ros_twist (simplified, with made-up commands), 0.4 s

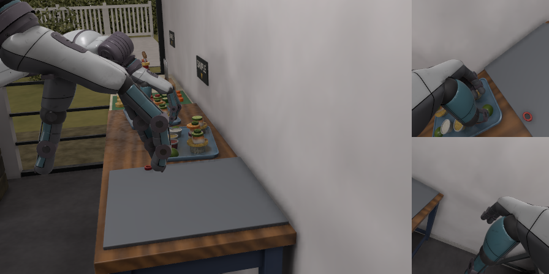R 582 -329 312, 1 0 -100, 100 0 1, 119, tips 21 -14 152, 30 130 154, 6 130 155. L 631 398 144, 0 1 -100, -100 0 0, 37, tips 21 -29 153, 33 -86 155, 9 -86 155. Camera 679 -805 496, 7 94 -33, 100 -9 -3

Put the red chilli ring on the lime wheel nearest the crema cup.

right_twist: {linear: {x: 0.000, y: 0.000, z: 0.000}, angular: {x: 0.00, y: 0.00, z: 0.00}}
right_gripper: {position: 0.119}
right_thumb: {thumb_x: 0.000, thumb_y: 0.000, thumb_z: 0.000}
right_index: {index_x: 0.000, index_y: 0.000, index_z: 0.000}
right_middle: {middle_x: 0.000, middle_y: 0.000, middle_z: 0.000}
left_twist: {linear: {x: -0.097, y: -0.125, z: -0.116}, angular: {x: 0.00, y: 0.00, z: 0.00}}
left_gripper: {position: 0.037}
left_thumb: {thumb_x: 0.000, thumb_y: 0.000, thumb_z: 0.000}
left_index: {index_x: 0.000, index_y: 0.000, index_z: 0.000}
left_middle: {middle_x: 0.000, middle_y: 0.000, middle_z: 0.000}
